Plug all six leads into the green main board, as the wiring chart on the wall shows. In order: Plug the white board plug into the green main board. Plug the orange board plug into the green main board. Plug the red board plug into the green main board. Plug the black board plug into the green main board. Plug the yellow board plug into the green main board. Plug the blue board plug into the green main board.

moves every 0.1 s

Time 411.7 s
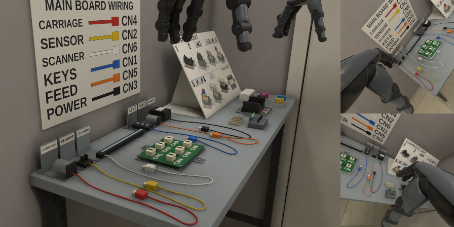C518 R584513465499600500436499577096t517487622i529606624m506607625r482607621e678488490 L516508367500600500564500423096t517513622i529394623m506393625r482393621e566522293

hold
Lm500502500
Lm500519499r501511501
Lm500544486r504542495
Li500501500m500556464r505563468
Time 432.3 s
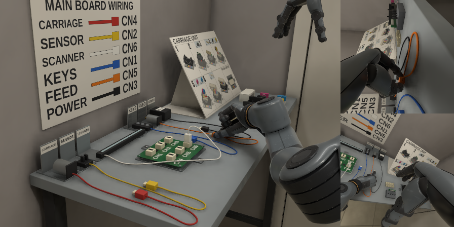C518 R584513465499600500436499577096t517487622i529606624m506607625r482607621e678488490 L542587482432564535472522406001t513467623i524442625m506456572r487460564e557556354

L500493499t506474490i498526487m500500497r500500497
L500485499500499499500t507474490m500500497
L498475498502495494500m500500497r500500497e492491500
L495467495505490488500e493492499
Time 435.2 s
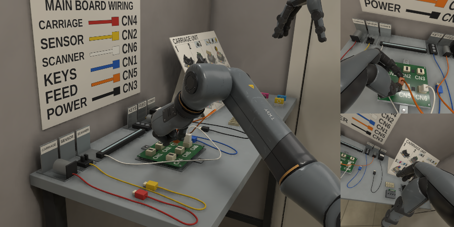C518 R584513465499600500436499577096t517487622i529606624m506607625r482607621e678488490 L508575442527576559596474491000t510466623i524443625m506455563r486457556e572570346

L501500502
L502501504500499500500
L503502505500498500500
L504502504500498500500
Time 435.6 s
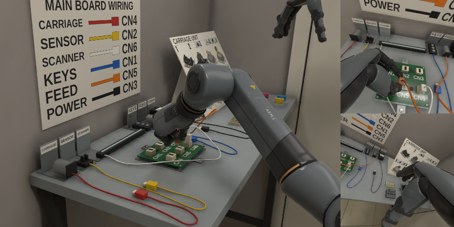C518 R584513465499600500436499577096t517487622i529606624m506607625r482607621e678488490 L509575443525576559596474492000t510466623i524443625m506455563r486457556e572570347

L503502504500498500500
L503503505
L503503505500499500500
L503504504
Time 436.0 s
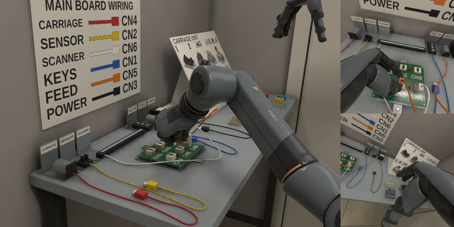C518 R584513465499600500436499577096t517487622i529606624m506607625r482607621e678488490 L510577445524576560596474494000t510466623i524443625m506455563r486457556e573570348

L502504503
L501504502
L500505502
L500506501
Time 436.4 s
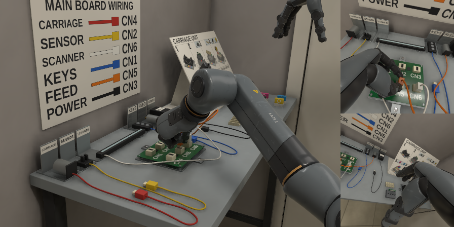C518 R584513465499600500436499577096t517487622i529606624m506607625r482607621e678488490 L510579446524576560596474494000t510466623i524443625m506455563r486457556e573571349

L500506501
L500506501
L500508501
L500510501
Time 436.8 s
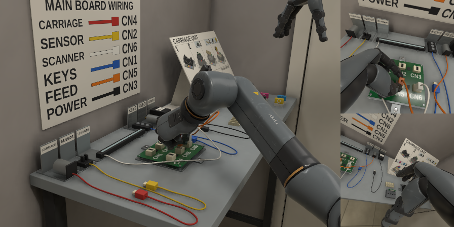C518 R584513465499600501436499577096t517487622i529606624m506607625r482607621e678488490 L510579446524576560597475494001t510466623i524444625m506455563r486457556e574571349

L500512501e501500496
L500514501
L500516501
L498502501500500500500
